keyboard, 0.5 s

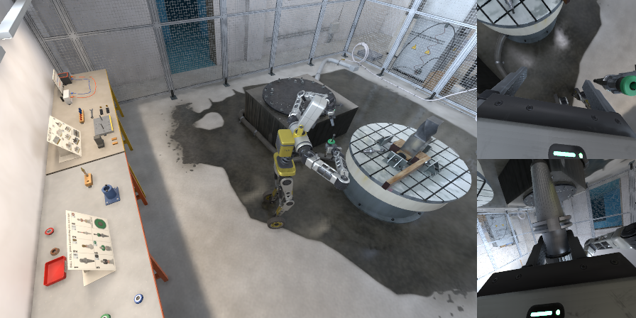R 802 1291 1388, 2 32 95, -100 -1 3, 39. L 864 1187 1592, 42 89 -18, -39 0 -92, 110. Base. Camera 1570, 1 73 68, 100 -1 0

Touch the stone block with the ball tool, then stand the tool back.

R> x39 B -167 13 -8.4
